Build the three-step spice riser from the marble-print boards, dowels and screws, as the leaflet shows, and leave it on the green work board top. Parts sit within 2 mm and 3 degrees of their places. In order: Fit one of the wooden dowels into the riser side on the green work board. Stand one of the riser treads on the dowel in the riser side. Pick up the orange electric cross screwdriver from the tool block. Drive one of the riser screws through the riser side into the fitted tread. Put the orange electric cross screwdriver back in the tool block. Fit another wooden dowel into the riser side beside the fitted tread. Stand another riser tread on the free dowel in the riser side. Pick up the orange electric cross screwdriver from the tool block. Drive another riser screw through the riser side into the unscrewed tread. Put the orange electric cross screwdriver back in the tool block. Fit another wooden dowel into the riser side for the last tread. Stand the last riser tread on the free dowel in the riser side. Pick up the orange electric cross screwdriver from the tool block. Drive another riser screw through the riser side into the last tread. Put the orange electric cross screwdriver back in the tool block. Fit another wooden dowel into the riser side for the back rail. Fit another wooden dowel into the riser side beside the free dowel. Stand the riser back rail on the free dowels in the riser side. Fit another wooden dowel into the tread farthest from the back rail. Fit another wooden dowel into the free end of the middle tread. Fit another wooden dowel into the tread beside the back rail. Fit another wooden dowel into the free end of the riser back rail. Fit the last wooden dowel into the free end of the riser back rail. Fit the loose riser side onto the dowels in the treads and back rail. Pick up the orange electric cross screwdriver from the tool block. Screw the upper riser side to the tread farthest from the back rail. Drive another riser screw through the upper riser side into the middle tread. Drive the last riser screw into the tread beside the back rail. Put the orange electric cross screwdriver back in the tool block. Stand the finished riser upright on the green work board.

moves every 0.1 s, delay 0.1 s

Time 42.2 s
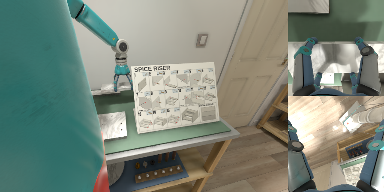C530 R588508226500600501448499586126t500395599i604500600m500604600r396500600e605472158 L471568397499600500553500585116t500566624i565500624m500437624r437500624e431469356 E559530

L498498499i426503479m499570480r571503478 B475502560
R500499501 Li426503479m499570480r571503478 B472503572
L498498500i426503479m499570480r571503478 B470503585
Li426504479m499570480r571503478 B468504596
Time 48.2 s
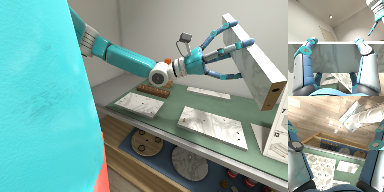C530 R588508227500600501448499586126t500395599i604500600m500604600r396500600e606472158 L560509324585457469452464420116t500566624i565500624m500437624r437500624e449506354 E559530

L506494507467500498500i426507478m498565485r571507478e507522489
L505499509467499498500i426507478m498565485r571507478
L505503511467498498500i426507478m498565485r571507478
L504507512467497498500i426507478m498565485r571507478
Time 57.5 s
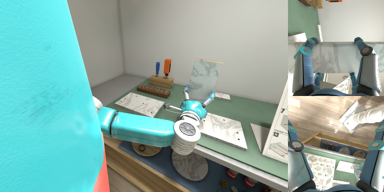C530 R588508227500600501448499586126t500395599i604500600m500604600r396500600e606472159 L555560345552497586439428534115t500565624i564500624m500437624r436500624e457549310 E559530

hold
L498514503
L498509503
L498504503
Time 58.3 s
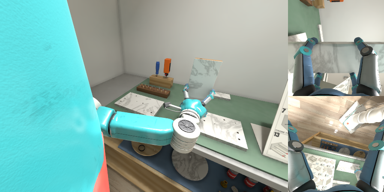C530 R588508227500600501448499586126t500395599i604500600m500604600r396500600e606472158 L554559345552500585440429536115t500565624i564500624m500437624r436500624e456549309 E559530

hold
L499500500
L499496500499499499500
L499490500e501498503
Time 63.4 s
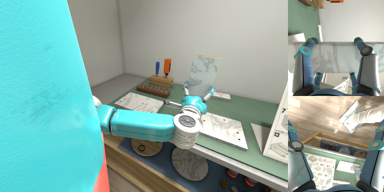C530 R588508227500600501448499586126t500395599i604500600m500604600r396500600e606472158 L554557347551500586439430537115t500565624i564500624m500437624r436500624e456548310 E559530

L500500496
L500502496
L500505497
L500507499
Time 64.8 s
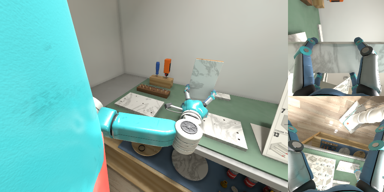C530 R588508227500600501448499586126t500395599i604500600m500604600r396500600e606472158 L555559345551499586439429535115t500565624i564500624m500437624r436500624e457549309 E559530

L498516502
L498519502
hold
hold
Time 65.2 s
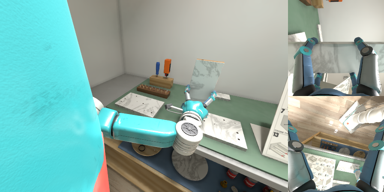C530 R588508227500600501448499586126t500395599i604500600m500604600r396500600e606472159 L556560345551497586439428534115t500565624i564500624m500437624r436500624e458549309 E559530

hold
L497520503e500500501
L497521503
hold
L497521504
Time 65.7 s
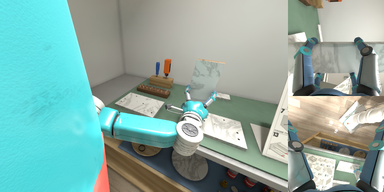C530 R588508227500600501448499586126t500395599i604500600m500604600r396500600e606472159 L556560345551497586439428534115t500565624i564500624m500437624r436500624e459549310 E559530

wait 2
L497516504
L497511504
L497506503
L497502502
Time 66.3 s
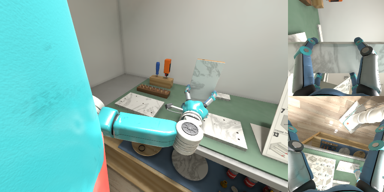C530 R588508227500600501448499586126t500395599i604500600m500604600r396500600e606472159 L556560345551498586440428535115t500565624i564500624m500437624r436500624e458549310 E559530

L497501502
hold
hold
hold
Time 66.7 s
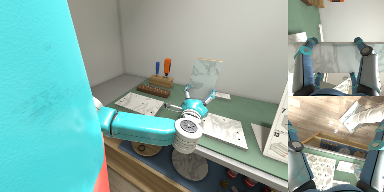C530 R588508227500600501448499586126t500395599i604500600m500604600r396500600e606472158 L555559345551500586439430536115t500565624i564500624m500437624r436500624e457549309 E559530

L499498501
L499495501
L499493501
L499493500
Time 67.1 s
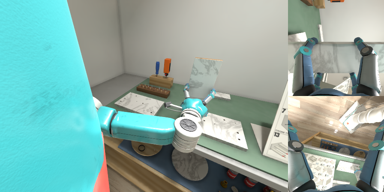C530 R588508227500600501448499586126t500395599i604500600m500604600r396500600e606472158 L555558345551500586439430537115t500565624i564500624m500437624r436500624e456549309 E559530

hold
hold
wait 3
L498498500
L497498501
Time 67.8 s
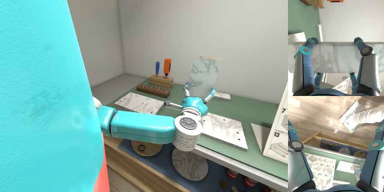C530 R588508227500600501448499586126t500395599i604500600m500604600r396500600e606472158 L555557346551500586439430537115t500565624i564500624m500437624r436500624e456549309 E559530

L496499501
L496501501
L498504500
L499507500501500500500
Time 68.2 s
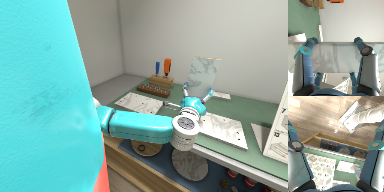C530 R588508227500600501448499586126t500395599i604500600m500604600r396500600e606472158 L553558346551500586439430537115t500565624i564500624m500437624r436500624e455549309 E559530

L499506499
L499506499e501499502
L499508501
L499508501
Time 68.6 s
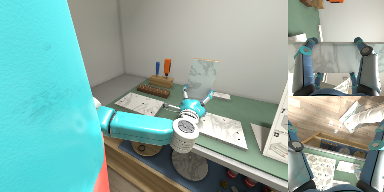C530 R588508227500600501448499586126t500395599i604500600m500604600r396500600e606472158 L554559346551498586438430535115t500565624i564500624m500437624r436500624e456549310 E559530

hold
L499508501
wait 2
L499511501
L499514501
L498516501
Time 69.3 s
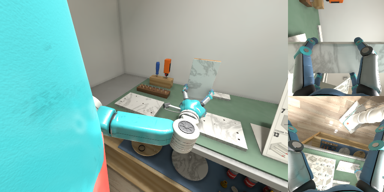C530 R588508227500600501448499586126t500395599i604500600m500604600r396500600e606472158 L554559346551498586438429535115t500565624i564500624m500437624r436500624e456549310 E559530

L498519502
hold
hold
hold
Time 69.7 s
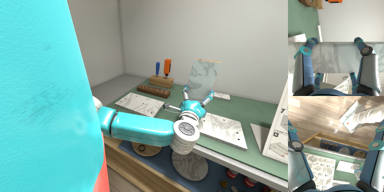C530 R588508227500600501448499586126t500395599i604500600m500604600r396500600e606472159 L554560346551497586439429534115t500565624i564500624m500437624r436500624e457549310 E559530

L498514503
L498509503
L498505503
L498502502
L498501501
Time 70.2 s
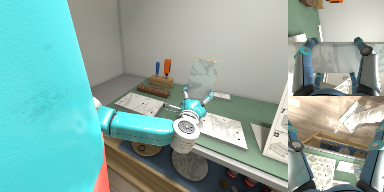C530 R588508227500600501448499586126t500395599i604500600m500604600r396500600e606472158 L554559346551498586439429535115t500565624i564500624m500437624r436500624e456549310 E559530

hold
hold
L499496501499500499500
L499491502
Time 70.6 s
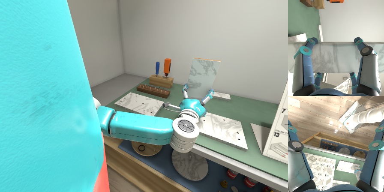C530 R588508227500600501448499586126t500395599i604500600m500604600r396500600e606472158 L554559346551499586439430536115t500565624i564500624m500437624r436500624e456549309 E559530

L499486501499500499500
L499486500e499498505
L499490500
hold
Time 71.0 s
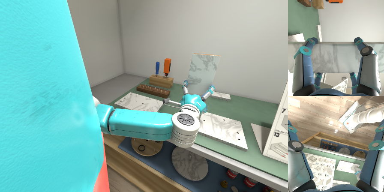C530 R588508227500600501448499586126t500395599i604500600m500604600r396500600e606472158 L553555347551500586438431537115t500565624i564500624m500437624r436500624e455548310 E559530

hold
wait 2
L499500497
L499502495
L500505494500500501500
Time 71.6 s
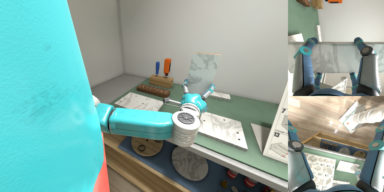C530 R588508227500600501448499586126t500395599i604500600m500604600r396500600e606472158 L553555346551500586438431537115t500565624i564500624m500437624r436500624e455548311 E559530

L500507495501500501500
L499508497
L499507499
L499506499
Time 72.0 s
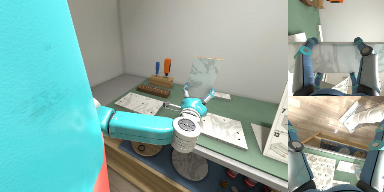C530 R588508227500600501448499586126t500395599i604500600m500604600r396500600e606472158 L553558345551500586439430537115t500565624i564500624m500437624r436500624e455549309 E559530

L499505499
L499506500
hold
L499506501
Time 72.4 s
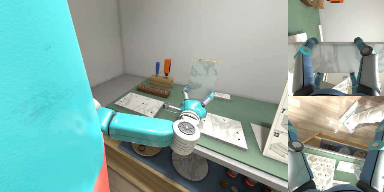C530 R588508227500600501448499586126t500395599i604500600m500604600r396500600e606472158 L554559345551499586439430536115t500565624i564500624m500437624r436500624e456549309 E559530

hold
L499506500
hold
L499507501
L499510501
L499513501
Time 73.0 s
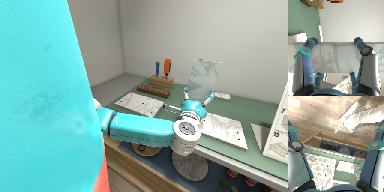C530 R588508227500600501448499586126t500395599i604500600m500604600r396500600e606472158 L554559345551498586439429535115t500565624i564500624m500437624r436500624e456549309 E559530

L499516501
L499518501497501500500
L498519502
hold
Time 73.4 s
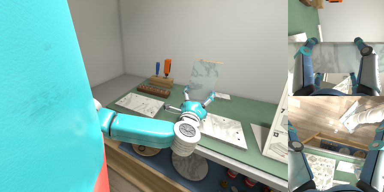C530 R588508227500600501448499586126t500395599i604500600m500604600r396500600e606472159 L554560345552497586439429534115t500565624i564500624m500437624r436500624e457549309 E559530

hold
L498514503
L498509503
L498505503
L498501502e498499503
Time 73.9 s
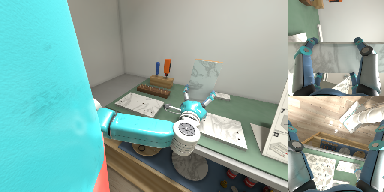C530 R588508227500600501448499586126t500395599i604500600m500604600r396500600e606472159 L554559345552498585440429535115t500565624i564500624m500437624r436500624e456549309 E559530

L498501501
hold
hold
L499496500
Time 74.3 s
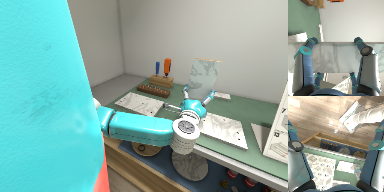C530 R588508227500600501448499586126t500395599i604500600m500604600r396500600e606472158 L554559345552500585439430537115t500565624i564500624m500437624r436500624e455549309 E559530

L499491501
L499485501499499499500
L499483500
L499488499
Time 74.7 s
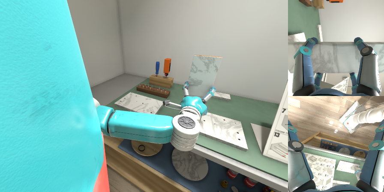C530 R588508227500600501448499586126t500395599i604500600m500604600r396500600e606472158 L553555345551501586439430537115t500565624i564500624m500437624r436500624e455549309 E559530

L499495500
hold
hold
hold
L500501500
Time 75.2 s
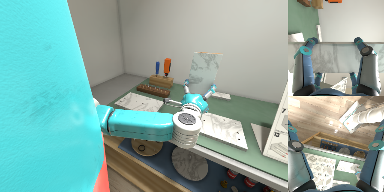C530 R588508227500600501448499586126t500395599i604500600m500604600r396500600e606472158 L553554345551501586438430537115t500565624i564500624m500437624r436500624e455549309 E559530

L501504501
L502507502
L501509502500501500500
L500508501
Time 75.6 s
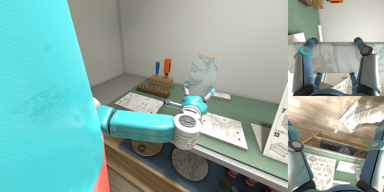C530 R588508227500600501448499586126t500395599i604500600m500604600r396500600e606472158 L554557346551500586438431537115t500565624i564500624m500437624r436500624e455549309 E559530

L499507500
L499506499
L500506499e502499502
L500504499
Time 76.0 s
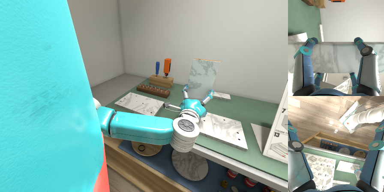C530 R588508227500600501448499586126t500395599i604500600m500604600r396500600e606472158 L554560346552500585439430537115t500565624i564500624m500437624r436500624e456549309 E559530

L500504500
hold
hold
hold
L499505500
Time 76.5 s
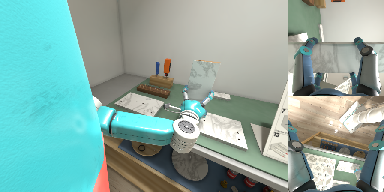C530 R588508227500600501448499586126t500395599i604500600m500604600r396500600e606472158 L554561346552500586439430537115t500565624i564500624m500437624r436500624e456549310 E559530

L499507500
L500509500
L500511500
L500512500499500500500
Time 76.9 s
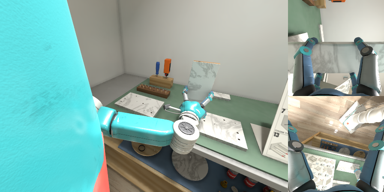C530 R588508227500600501448499586126t500395599i604500600m500604600r396500600e606472158 L555562346552499586439430537115t500565624i564500624m500437624r436500624e457549310 E559530

L500513500
L500513500
hold
hold
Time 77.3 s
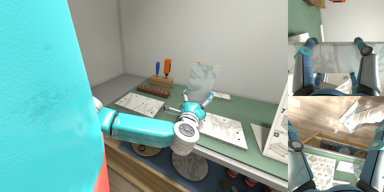C530 R588508227500600501448499586126t500395599i604500600m500604600r396500600e606472159 L555563346552499586439430536115t500565624i564500624m500437624r436500624e457549309 E559530

L499513500
L499515500
L500517500
L500518500
hold
